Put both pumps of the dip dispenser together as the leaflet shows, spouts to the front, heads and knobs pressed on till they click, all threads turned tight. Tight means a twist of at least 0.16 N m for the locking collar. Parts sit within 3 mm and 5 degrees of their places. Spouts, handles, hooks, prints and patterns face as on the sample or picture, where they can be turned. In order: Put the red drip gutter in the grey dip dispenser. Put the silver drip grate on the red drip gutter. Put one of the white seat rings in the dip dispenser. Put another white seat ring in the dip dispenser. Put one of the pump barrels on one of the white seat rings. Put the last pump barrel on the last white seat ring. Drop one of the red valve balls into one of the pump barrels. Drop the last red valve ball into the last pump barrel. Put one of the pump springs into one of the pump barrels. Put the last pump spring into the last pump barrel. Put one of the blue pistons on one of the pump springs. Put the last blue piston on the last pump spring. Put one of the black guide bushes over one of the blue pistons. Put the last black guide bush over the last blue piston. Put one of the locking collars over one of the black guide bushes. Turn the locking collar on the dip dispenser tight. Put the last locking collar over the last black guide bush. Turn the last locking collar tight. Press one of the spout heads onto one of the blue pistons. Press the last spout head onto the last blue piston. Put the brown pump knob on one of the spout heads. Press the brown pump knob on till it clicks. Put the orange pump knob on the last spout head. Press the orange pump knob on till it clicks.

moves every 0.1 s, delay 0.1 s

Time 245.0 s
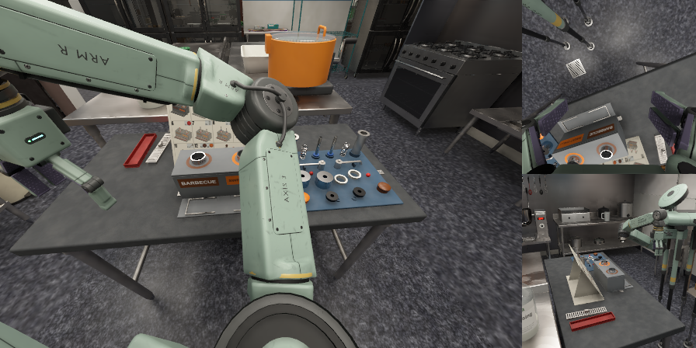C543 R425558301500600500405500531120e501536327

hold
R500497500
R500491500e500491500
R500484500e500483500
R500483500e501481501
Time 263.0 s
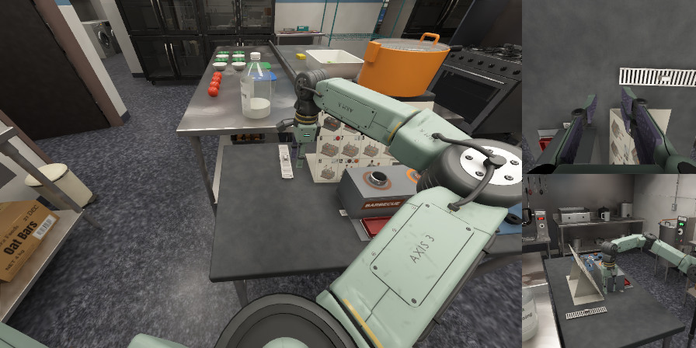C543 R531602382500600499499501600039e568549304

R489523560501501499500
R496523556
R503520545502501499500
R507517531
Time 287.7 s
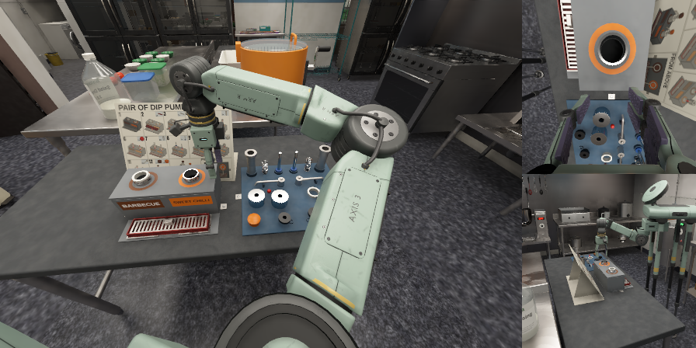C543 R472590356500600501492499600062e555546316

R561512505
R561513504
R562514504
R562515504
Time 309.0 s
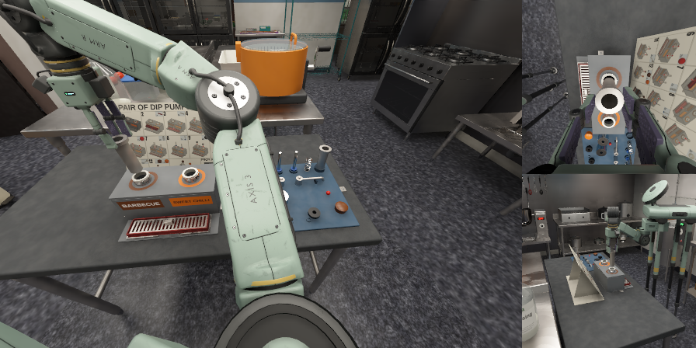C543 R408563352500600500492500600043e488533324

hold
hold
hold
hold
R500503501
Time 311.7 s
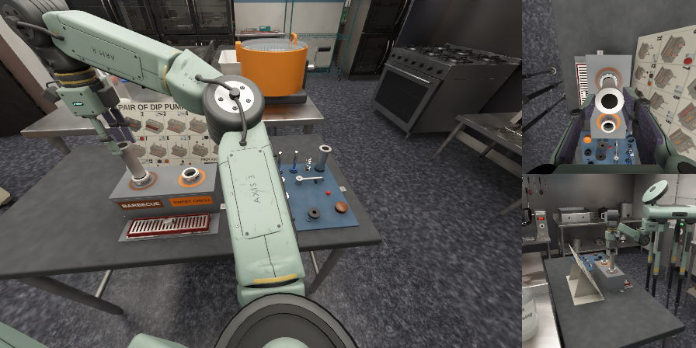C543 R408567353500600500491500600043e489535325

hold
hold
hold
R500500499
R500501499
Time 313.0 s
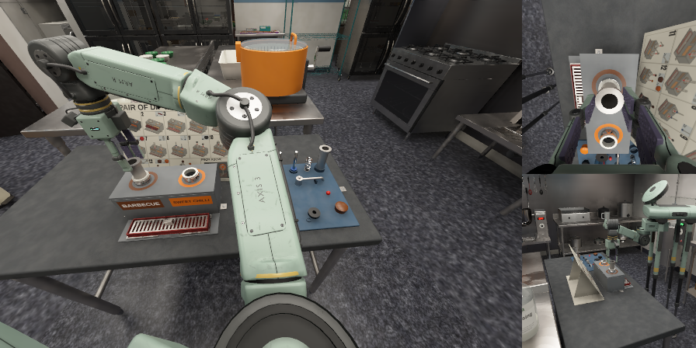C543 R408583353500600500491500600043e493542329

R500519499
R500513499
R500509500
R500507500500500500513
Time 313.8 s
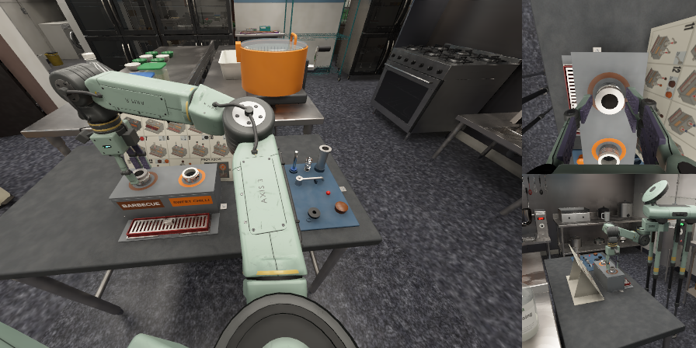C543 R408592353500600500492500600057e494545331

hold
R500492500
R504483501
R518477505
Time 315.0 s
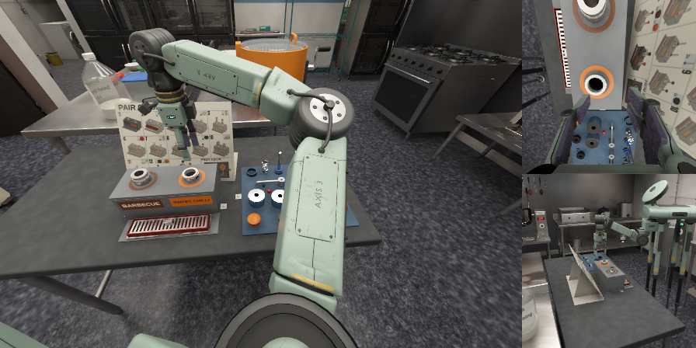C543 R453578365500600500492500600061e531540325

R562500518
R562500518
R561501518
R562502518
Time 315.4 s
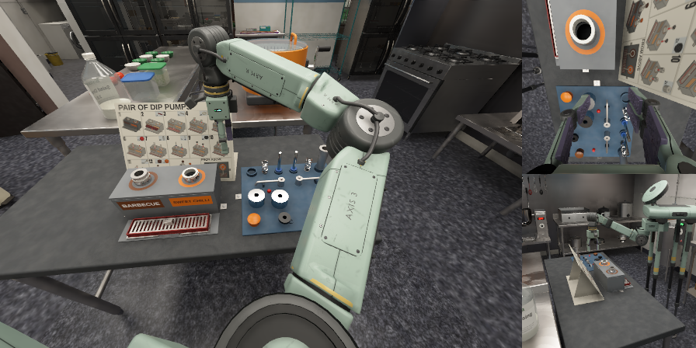C543 R480578373500600500492500600061e548543319

R562503518
R560503518
R562503518
R563504518
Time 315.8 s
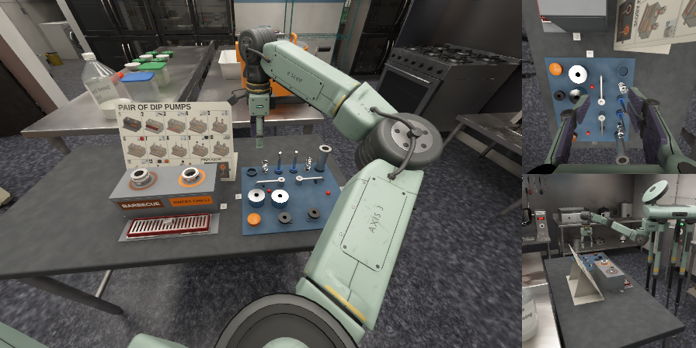C543 R509580381499600500492500600061e559546312

R561505518
R562507519
R561508518
R560509518
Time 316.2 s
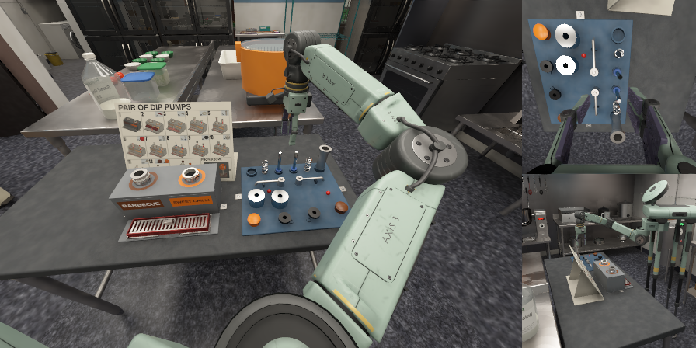C543 R532582387499600499491500600061e565549308

R560510518
R559514518
R553517516
R539519512
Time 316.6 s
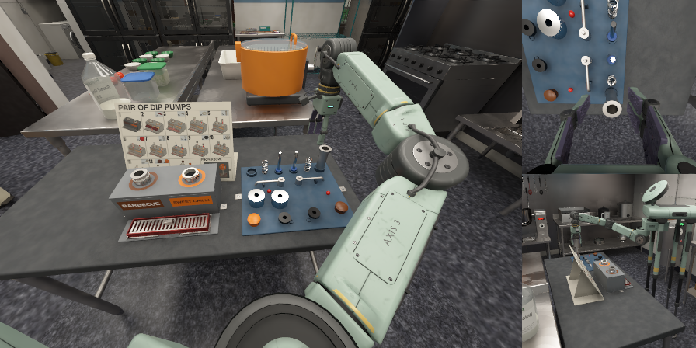C543 R559589395499600499492501600061e566553308

R525519508
R511516505
R503512502
R499506500
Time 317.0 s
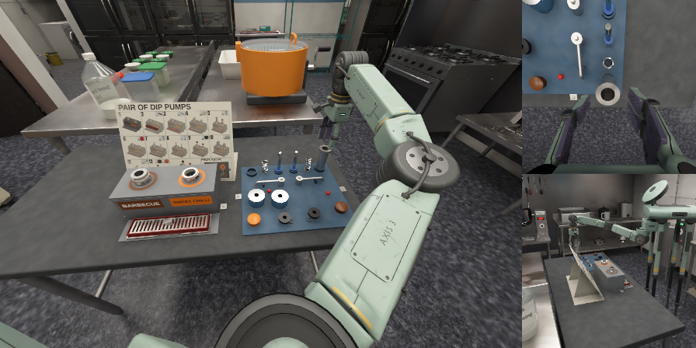C543 R564595396500600500491500600061e567556309

hold
hold
R500506499
R500512498
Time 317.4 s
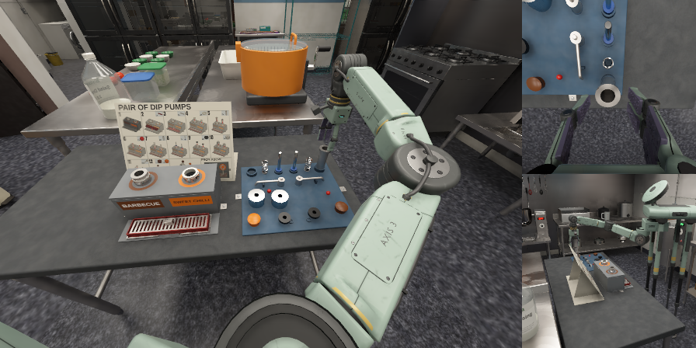C543 R564597396500600500492500600061e568556308

R500514498
R500511499500500500475
hold
R500502500
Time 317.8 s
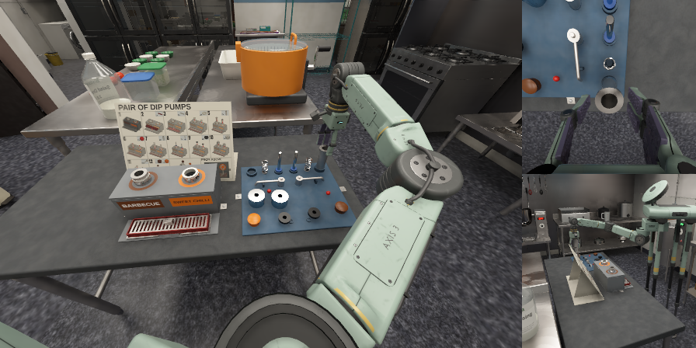C543 R564601395500600500491500600056e569559307

hold
hold
hold
hold
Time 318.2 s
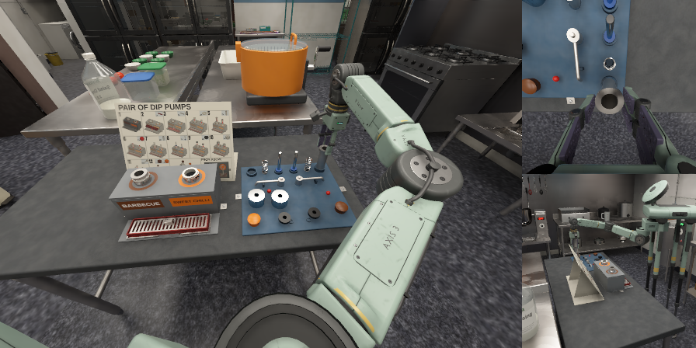C543 R564601395500600500492500600044e569559307

hold
hold
hold
R500498500
R500491500
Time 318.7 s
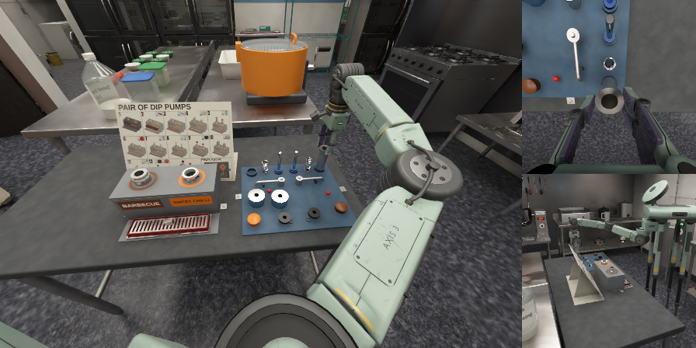C543 R564601395500600500492500600043e569559307

R500481500
R500466500
R498456499
R488456496500500500490
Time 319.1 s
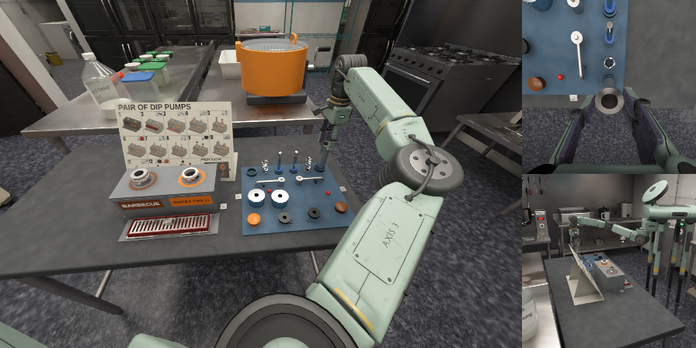C543 R563588395500600500492500600043e566552309

R475461492
R462467487
R451472483
R445476481
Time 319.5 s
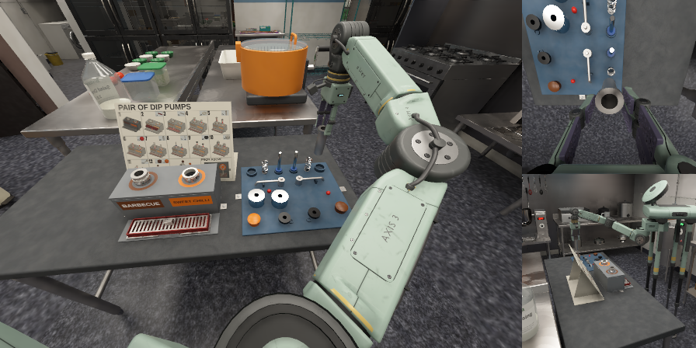C543 R549574391500600500491500600043e563545307

R444479480
R442481479
R443484480
R441485480
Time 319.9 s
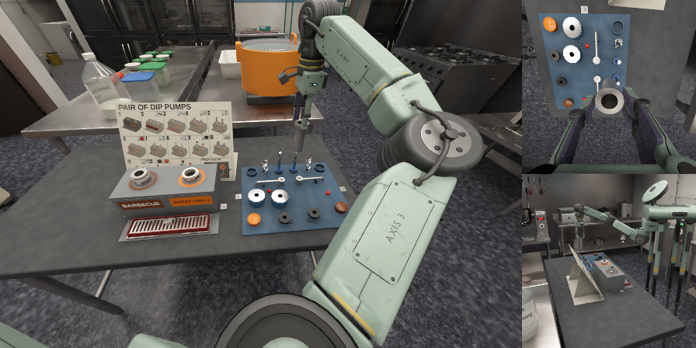C543 R528566383500600500492500600043e560540307

R441486480
R441487479
R442489480
R440490480
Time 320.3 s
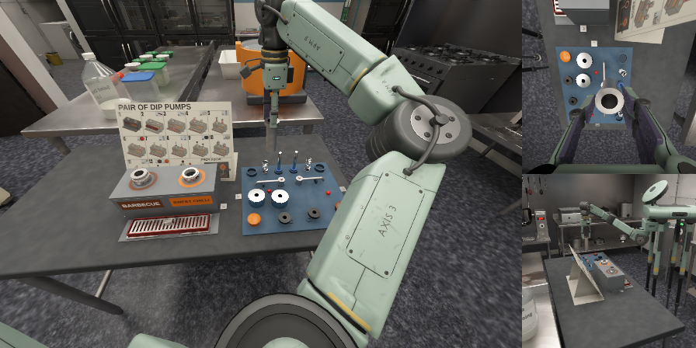C543 R503561375500600500492500600043e553535310

R441491480
R440492479
R440493479
R440495479
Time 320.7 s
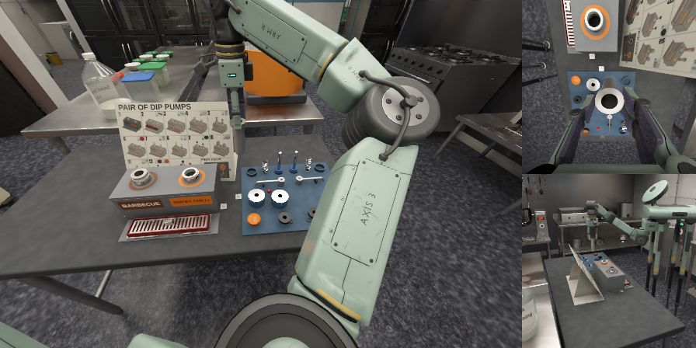C543 R478557367500600500492500600043e541530315

R442497480
R444502481
R449506482
R462511487
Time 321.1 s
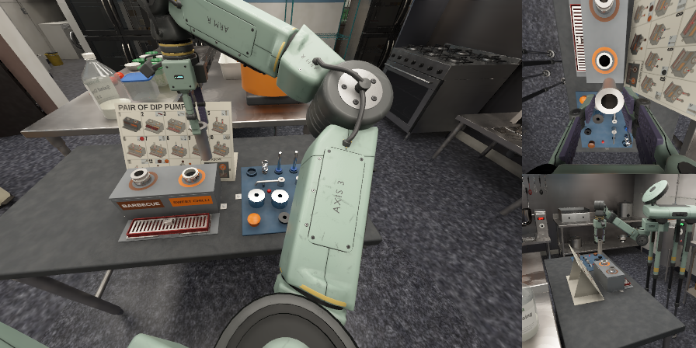C543 R454557359501600500492500600043e526528319

R478515492e489511511
R492514497e499517511
R498511500e502515509
R500506500e501508504
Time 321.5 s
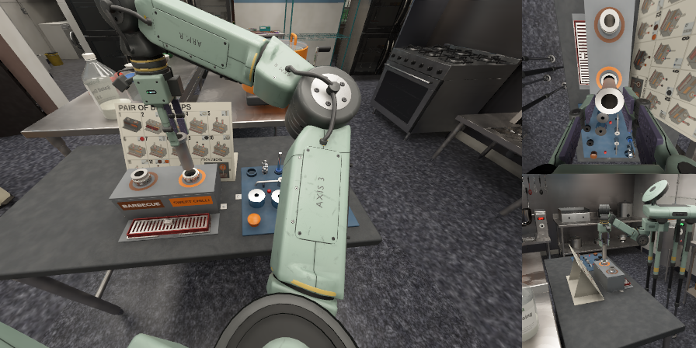C543 R445563356500600500492500600043e524533323

hold
hold
hold
hold
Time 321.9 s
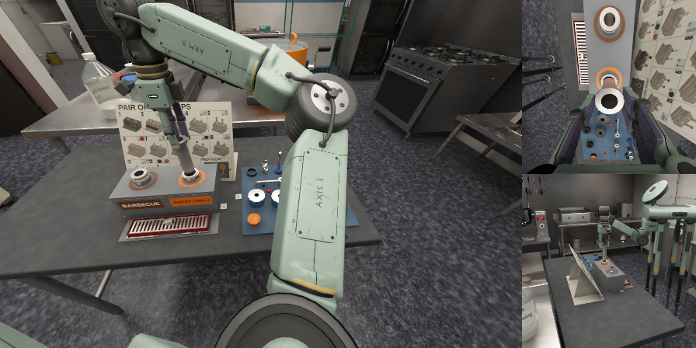C543 R445564356500600500492500600043e524533323

hold
R500503500
R500507500
R500508500
R500507500
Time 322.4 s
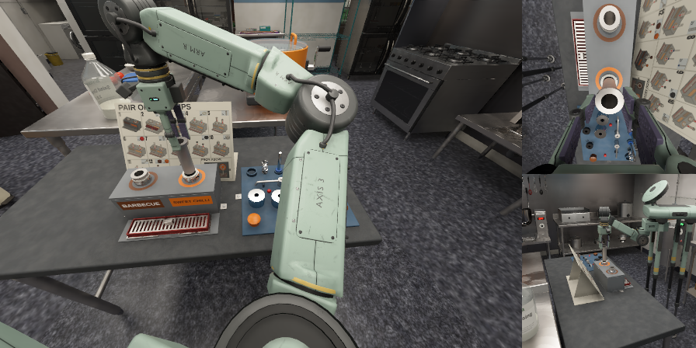C543 R445566356500600500492500600043e525534324

R500506500
R500505500
R501503500
hold
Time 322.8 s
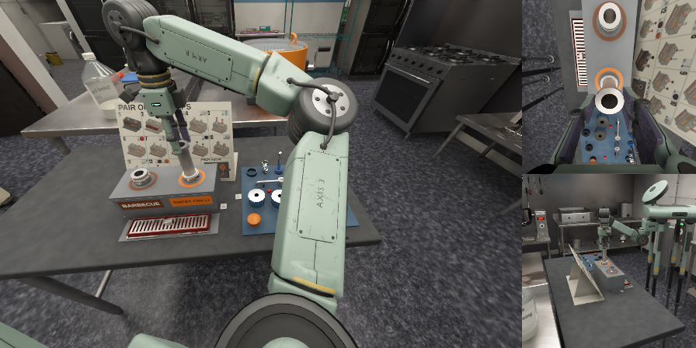C543 R445569356500600500492500600043e525535324

hold
hold
R500506500
R500513500
R500520500
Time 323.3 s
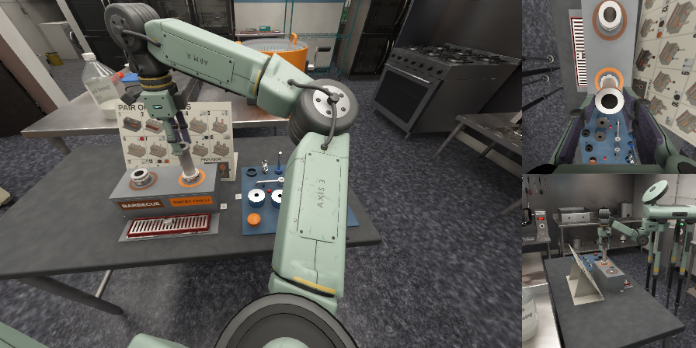C543 R446571356500600500491500600043e526537325

R500523500
R500525500
R499526500
R500526500
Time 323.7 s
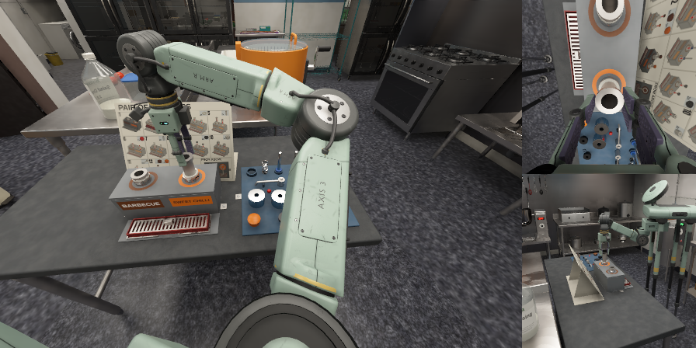C543 R445583356500600500492500600043e528541326

R500524499
R500519499
R500514500
R500509500
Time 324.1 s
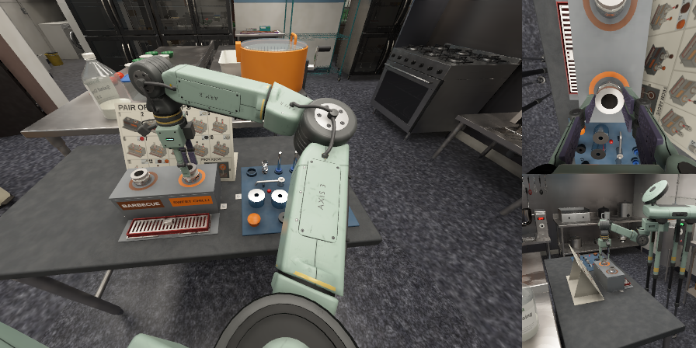C543 R445591356500600500492500600043e530545327

R500506500500500500513
R500503500
hold
hold
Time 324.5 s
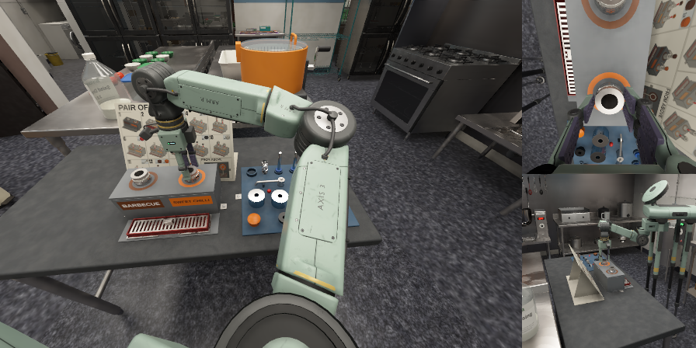C543 R445592356500600500492500600057e530546328

hold
hold
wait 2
R500493500
R502486501500502500500
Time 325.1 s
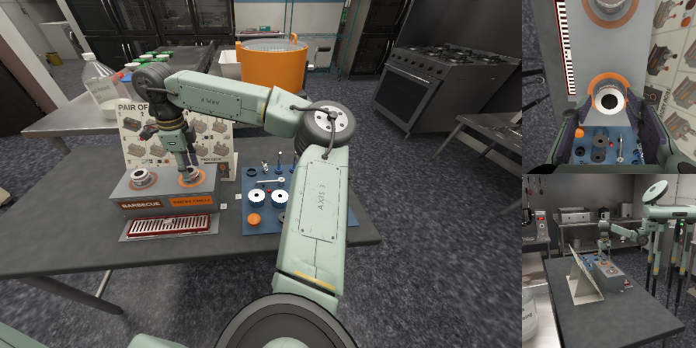C543 R445591356500600500492500600057e530545328

R511485502500508500500
R524491503500515500474
R539501505500524500500
R550510507500532500500
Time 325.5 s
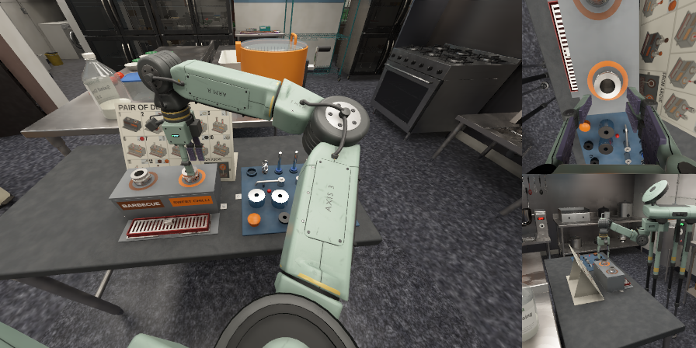C543 R455588357500600500513500599053e537543324

R555517508500536500500
R556521508500537500500
R554523508500536500500
R555526508499536500500
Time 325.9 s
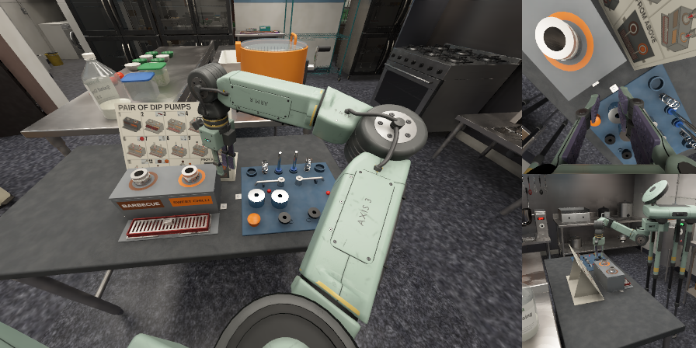C543 R478596360500600500561500579031e555543314

R554528508499535500500
R553529508500534500500
R548528507500531500500
R541527506500527500500
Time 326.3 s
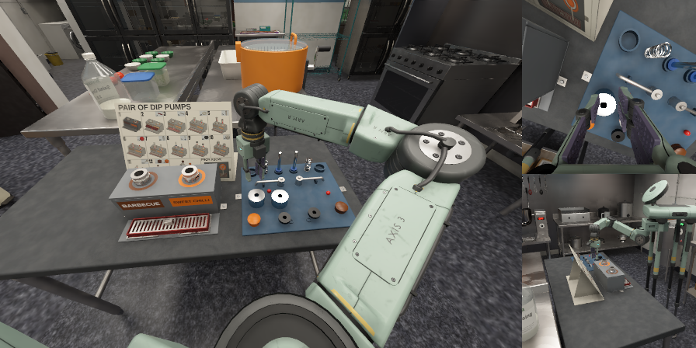C543 R502609363499600500593501536031e568546303

R530525505500519499500
R519521503500512499500
R508515501
R502511500
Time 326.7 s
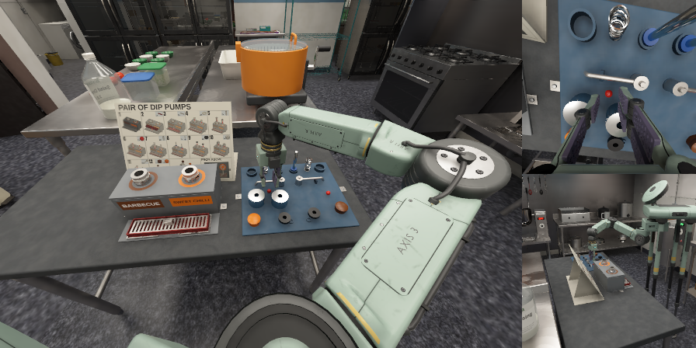C543 R509617364500600500598500521031e572549300

hold
R499502500
hold
hold
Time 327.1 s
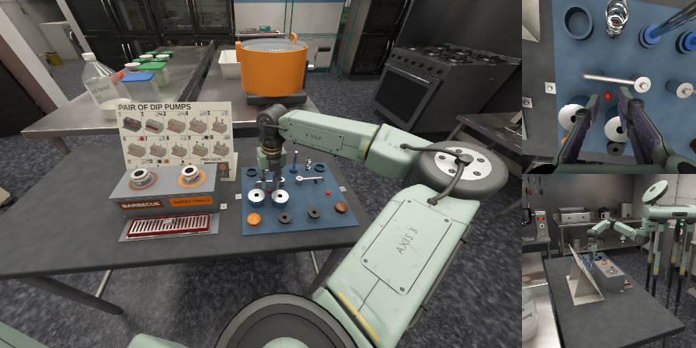C543 R509618364500600500598500522031e572550300

R499503499
R498506497
R498512497
R499515499
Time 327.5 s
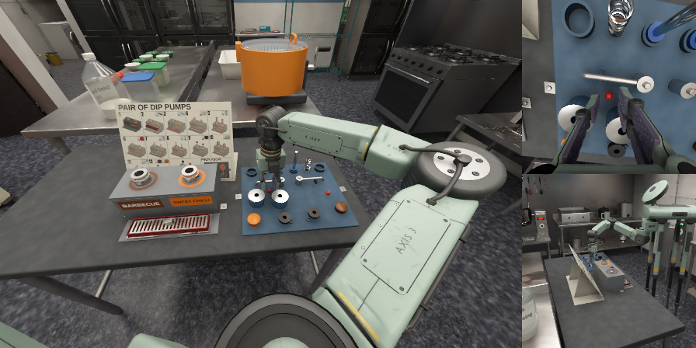C543 R508622363500600500598500522031e573551301

R500513500
R500508500500501500478
hold
R500501499
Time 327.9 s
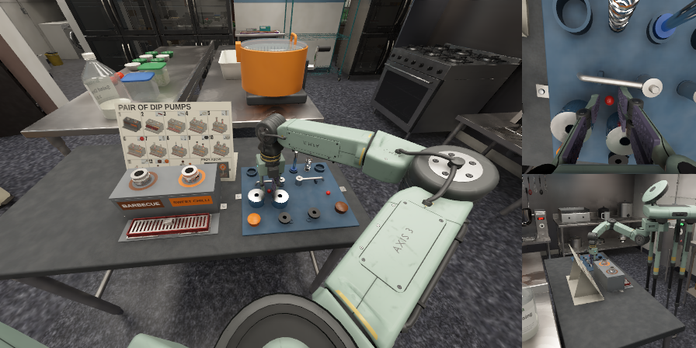C543 R508625363500600500598500521020e573553301

hold
R500500500
hold
hold
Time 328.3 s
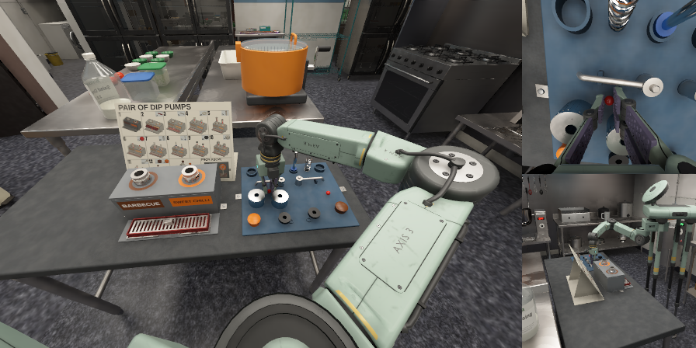C543 R508625363500600500598500521014e573553301

R500500500500500500494
R500498500
R500491500
R498480500500499500500
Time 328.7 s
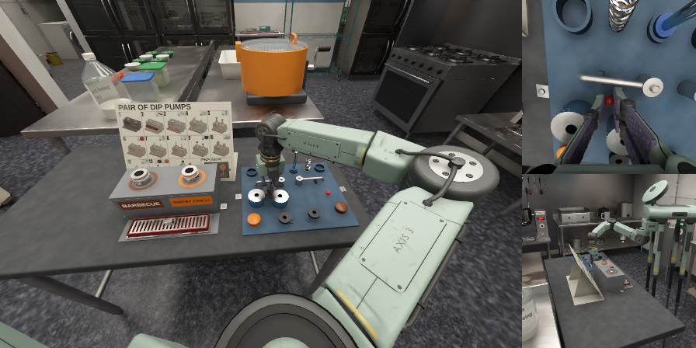C543 R508622363500600500598500521013e573552301

R491465499500496500500
R482453498500492500500e490486505
R470450497500488500500e485496515
R460453496500484500500e479497521
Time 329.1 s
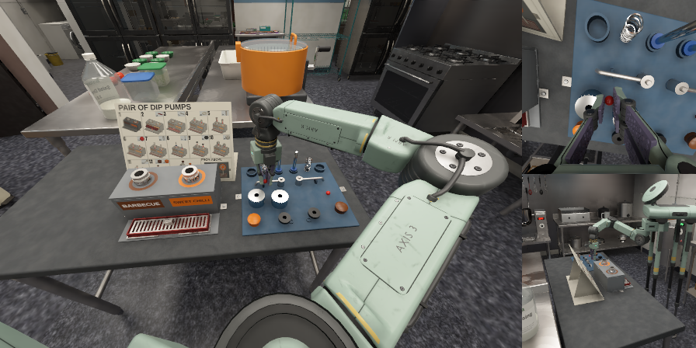C543 R501606363500600500595500531013e569548303

R452459494500480500500
R447464494500478499500
R442470493500476500500
R440475493500475500500
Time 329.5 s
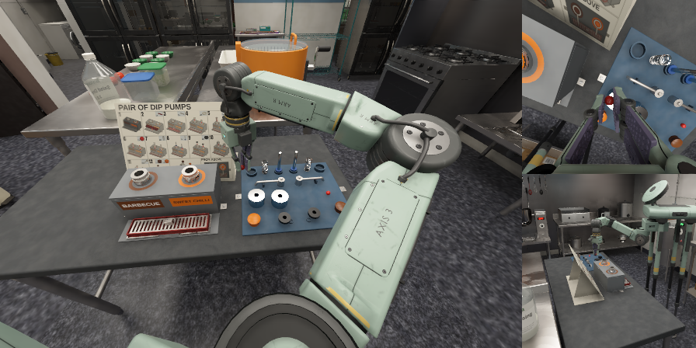C543 R479590360500600500581500559013e555543313

R440479493500475500500
R439482493500475500500
R439486493500475501500
R437488493500474501500
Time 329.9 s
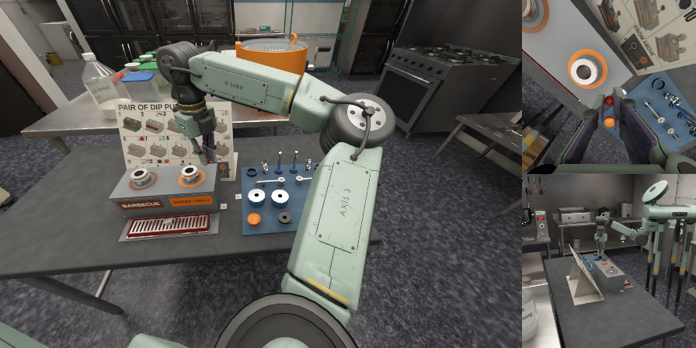C543 R450582357500600500550500587013e535540323

R438491493500475500500
R437494492500474500500
R436499492501474501500
R438504493501474501500
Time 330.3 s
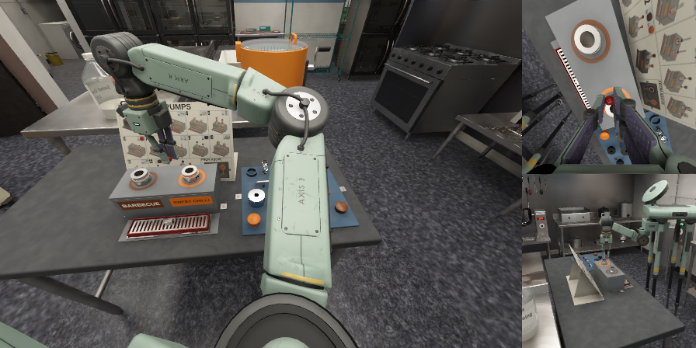C543 R424580354501600500515500599013e510540329

R447510494501478501500
R456515495500482501500
R475517498500490501500
R490517500500496501500
